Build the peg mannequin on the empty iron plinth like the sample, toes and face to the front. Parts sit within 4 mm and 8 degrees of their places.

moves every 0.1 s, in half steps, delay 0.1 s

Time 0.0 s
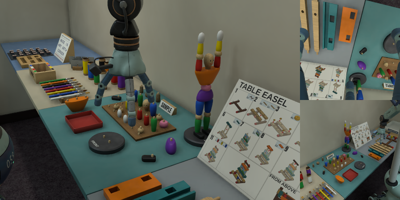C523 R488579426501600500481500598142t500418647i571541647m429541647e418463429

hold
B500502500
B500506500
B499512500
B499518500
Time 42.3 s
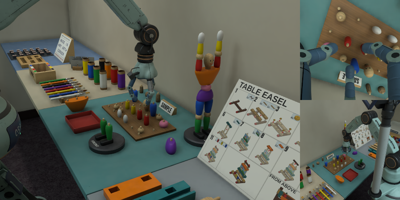C523 R500615524499600499450500586048t500468647i528516647m472516647e440496499

R564560551503466499500
R542560534501480498500
R522548517
R507532504
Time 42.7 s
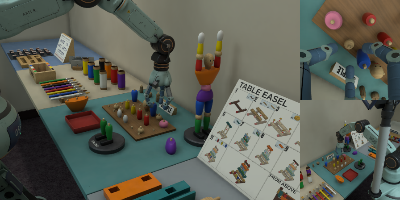C523 R514627536499600499428500570048t500468647i528516647m472516647e449517506

R503516499
R501506498
hold
hold
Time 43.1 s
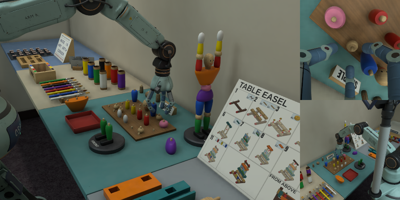C523 R515632536500600499428500569048t500468647i528516647m472516647e450521507

R496512499t500505500i495497500m505497500
R494524498
R494532498t500505500i495497500
R496534499t500505500i495497500m505497500
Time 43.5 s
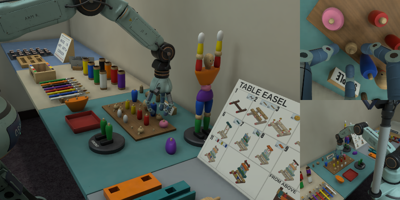C523 R515634536500600499428500569041t500471647i525514647m475514647e450521507

R499528497t500505500i495497500m505497500
R501518498t500505500i495497500m505497500
R500510500t500505500i495497500m505497500
Rt500505500i495497500m505497500
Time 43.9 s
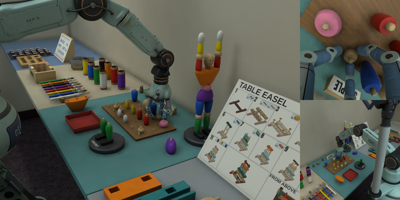C523 R514640536500600499428500569029t500477647i519511647m481511647e451525507

Rt500505500i495497500m505497500
Rt500505500i494497500m505497500
R499502497500500500500t500502499i496498498m504498498
hold
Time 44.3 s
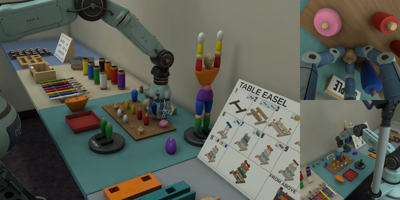C523 R514640536500600500428500569022t500481647i516509648m483510648e451525507

hold
R500502500
hold
hold
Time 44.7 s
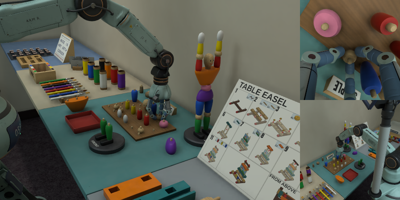C523 R514641536500600500428500569022t500481647i515509647m483509647e451525507

hold
R499480497
R493456489
R478432470
R462418448
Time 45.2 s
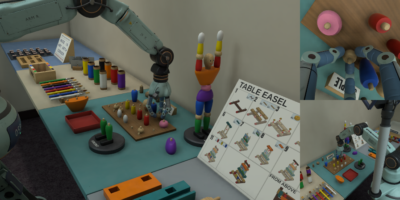C523 R514636535500600500428500569022t500481647i515509647m483509647e450521506

R445416426
R434426415
R427436412
R421442410
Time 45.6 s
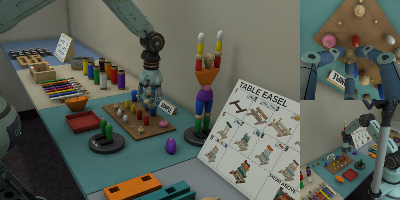C523 R503619521501600500428501569022t500481647i515509647m483509647e442498497

R417450409
R413460408
R409476409
R413492410
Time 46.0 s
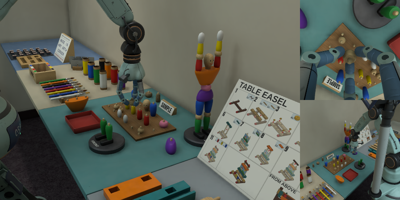C523 R485608501501600500428501569022t500481647i515509647m483509647e430479487

R429518425
R448538446499500502500
R472540470
R491532489
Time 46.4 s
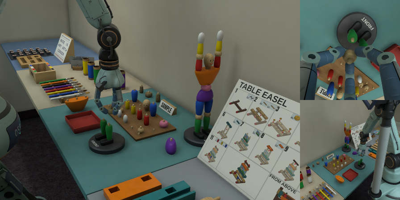C523 R469611485501600500428500569022t500481647i515509647m483509647e424474480

R499516497
hold
R500500500
hold
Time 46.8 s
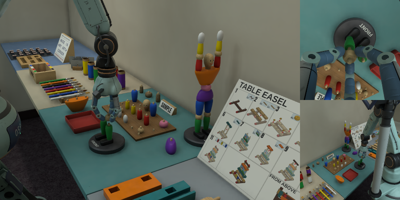C523 R468615484500600500428500569022t500481647i515509647m483509647e427476479

hold
R502504501
R502508501
R502510501
R500510500
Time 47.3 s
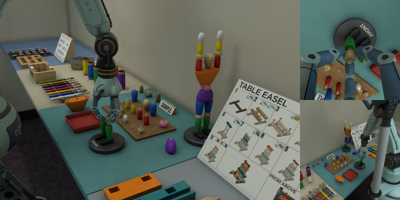C523 R468616484500600500428500569022t500481647i515509647m483509647e428477479

R498508499
R498508499
R500508500
R502508501
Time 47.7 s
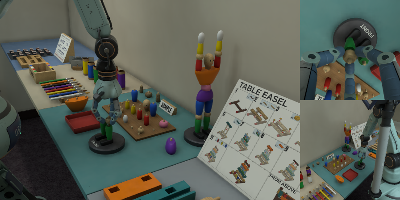C523 R468618484500600500428500569022t500481647i515509647m483509647e429478480

R500510500
R500510500
hold
hold
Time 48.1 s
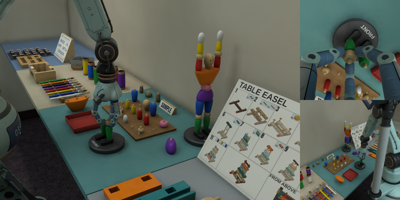C523 R468620484500600500428500569022t500481647i515509647m483509647e430479480

hold
Rt500501499i499499499m502499499
Rt500499500i499500500m501500500
Rt500498500i502501500m498501500
Rt500496500i504502500m496502500
